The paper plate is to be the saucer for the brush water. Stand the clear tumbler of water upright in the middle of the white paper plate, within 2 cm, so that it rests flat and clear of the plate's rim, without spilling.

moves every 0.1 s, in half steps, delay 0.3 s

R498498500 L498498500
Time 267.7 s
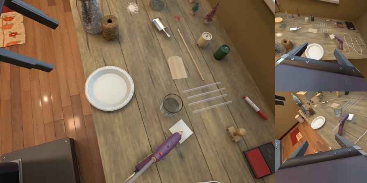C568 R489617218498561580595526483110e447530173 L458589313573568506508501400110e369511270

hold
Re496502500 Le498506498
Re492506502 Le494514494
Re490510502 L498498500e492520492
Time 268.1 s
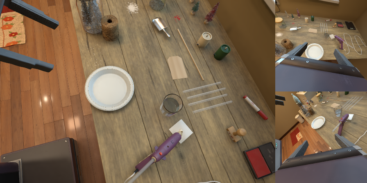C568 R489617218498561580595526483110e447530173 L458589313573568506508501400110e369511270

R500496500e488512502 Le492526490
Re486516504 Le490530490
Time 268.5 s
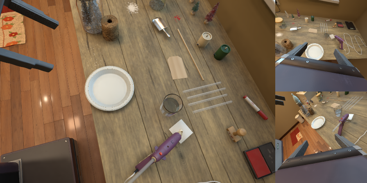C568 R489617218498561579595526483110e445531173 L458588313573568506508501400110e368514269

Re480524504 Le490542490
Re480526504 Le492542490
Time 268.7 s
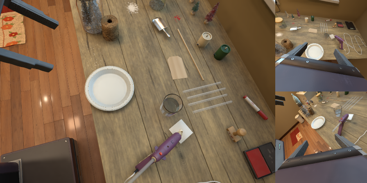C568 R489616218498561579595526482110e444533173 L458589313573568506508501400110e367517268

Re482528504 Le492542492
Re482528504 Le494542494
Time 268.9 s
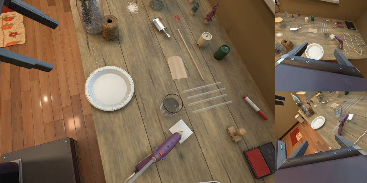C568 R489616218498561579595526482110e442535174 L458589313573568506508501400110e365521266

Re482530504 Le494542494
Re482530504 Le496544496
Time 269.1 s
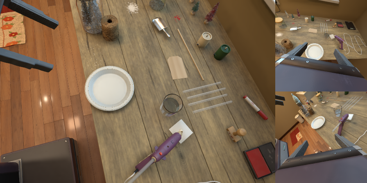C568 R489616218498561579595526482110e440538174 L457589313573568506508501400110e364525265

Re484532504 Le498544496
Re486530502 Le498540498
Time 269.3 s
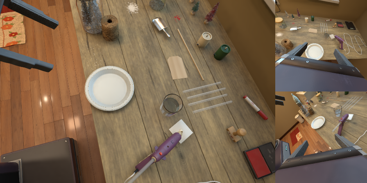C568 R489616218498561579595526482110e438541175 L457589313573568506508501400110e364530265

Re488526502 Le500534500
R498500500e492522502 Le500528500
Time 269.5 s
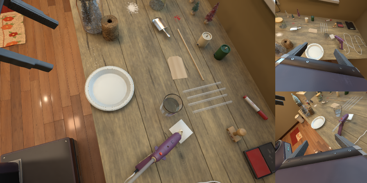C568 R489616218498561579595526482110e436544175 L457588313573568506508501400110e363535264

Re494518502 Le500522500
L500502500
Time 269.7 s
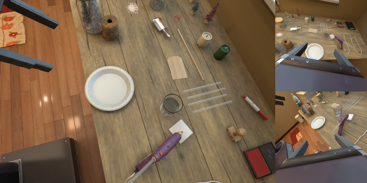C568 R489616218498561579595526482110e434548176 L457588313573568506508501400110e363539264

Re498510500 Le500510500
hold
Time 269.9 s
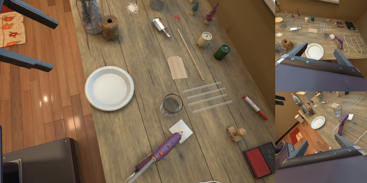C568 R489616218498561579595526483110e433550176 L457588313573568506508501400110e363542264

hold
hold
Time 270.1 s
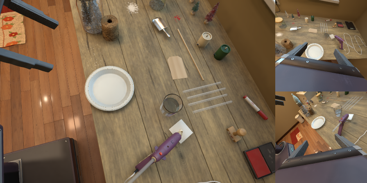C568 R489616218498561579595526483110e433551176 L458589313573568506508501400110e363544264

L498500500
hold
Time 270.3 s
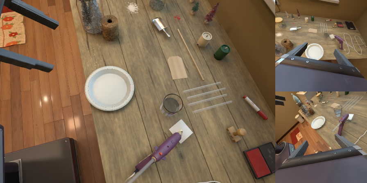C568 R489616218498561579595526483110e432552176 L458589313573568506508501400110e363545264

L502500500
L516500500
L534504499500502500500
L562516497
